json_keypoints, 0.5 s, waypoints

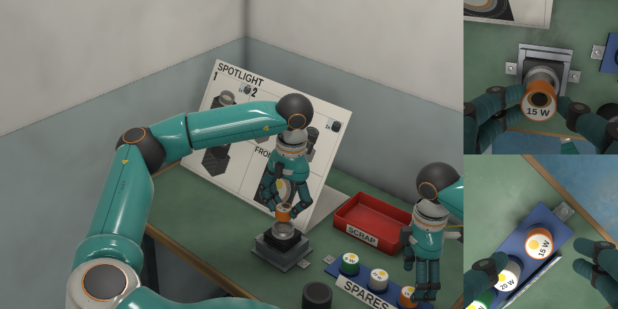R 475 -205 78, 1 1 -100, -93 -38 -1, 64, tips 0 -41 145, 12 40 146, -12 40 146. L 543 78 129, 2 4 -100, -34 -94 -4, 28, tips 0 23 145, 12 -22 146, -12 -22 146. Base. Camera -413 -160 911, 78 29 -55, 35 -94 0
{"right": {"points": [473.8, -205.4, 198.0, 514.0, -188.9, 78.5, 435.9, -220.7, 77.6], "thumb": [0.0, -41.4, 145.2], "index": [11.5, 40.3, 146.3], "middle": [-11.5, 40.1, 146.2]}, "left": {"points": [541.4, 73.0, 248.6, 535.3, 55.1, 127.7, 551.5, 100.2, 129.7], "thumb": [0.0, 22.5, 145.1], "index": [11.5, -22.5, 146.3], "middle": [-11.5, -22.5, 146.3]}, "base": [0.0, 0.0, 0.000]}

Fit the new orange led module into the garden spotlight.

{"right": {"points": [480.4, -201.0, 164.6, 498.2, -193.5, 44.1, 457.0, -210.3, 45.2], "thumb": [0.0, -23.2, 145.3], "index": [11.5, 22.5, 146.4], "middle": [-11.5, 23.0, 146.2]}, "left": {"points": [542.1, 109.0, 263.9, 557.6, 97.8, 144.3, 566.3, 129.4, 147.0], "thumb": [0.0, 10.8, 141.4], "index": [11.5, -13.1, 143.8], "middle": [-11.5, -13.0, 143.8]}, "base": [0.0, 0.1, 0.000]}
